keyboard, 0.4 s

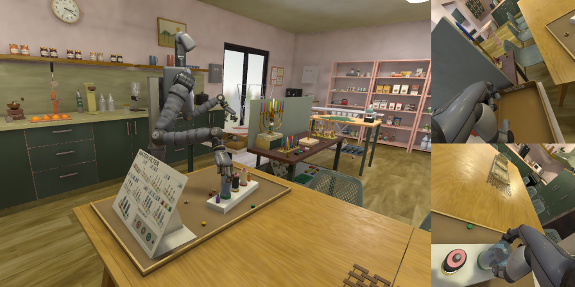R 65 455 1019, 1 100 1, 37 1 -93, 45, tips 15 17 124, 24 76 125, 6 76 125, -10 40 63, -21 39 57. L 136 343 1908, 0 100 0, -92 0 38, 28, tips 16 -17 107, 16 -77 108, 6 -44 74, -10 -41 66, -21 -39 59. Base. Camera 1361, 1 27 96, 100 -3 0

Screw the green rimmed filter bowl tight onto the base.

R> e40 x15 ring 0 0 -2 little -1 0 -2 L> x1
